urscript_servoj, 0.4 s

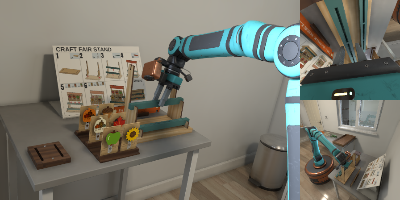R joints -12 15 91 20 78 -105, 760 220 118, -13 32 -94, -93 -37 0, 33. Camera -310 552 518, 91 -25 -33, -22 -97 13
servoj([-0.2027, 0.2660, 1.5870, 0.3494, 1.3634, -1.8327])
rq_move(177)

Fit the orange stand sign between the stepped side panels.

servoj([-0.2050, 0.2605, 1.5287, 0.3409, 1.4186, -1.8086])
